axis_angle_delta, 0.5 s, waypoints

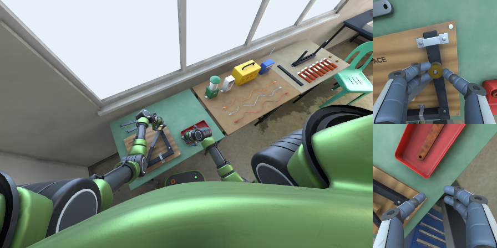R 363 -87 959, 0 0 -100, -50 -87 0, 35, tips 0 -27 145, 12 25 146, -12 25 146. L 540 130 896, -1 4 -100, 6 -100 -4, 20, tips 0 22 145, 12 -16 146, -12 -15 146. Base. Camera 94 -11 1827, 43 -8 -90, -18 -98 0

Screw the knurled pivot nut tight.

right position: 0.1 0.0 0.0; rotation: -0.07 0.98 -0.20 0.4; gripper: 3.5; thumb: 0.0 0.0 0.0; index: 0.0 -0.1 0.0; middle: 0.0 -0.1 0.0
left position: 0.0 -0.1 0.0; rotation: 0.00 0.00 -1.00 27.0; gripper: 0.5; thumb: 0.0 -1.7 -0.7; index: 0.0 1.3 -0.5; middle: 0.0 1.6 -0.6
base: 0.0 0.0 0.0
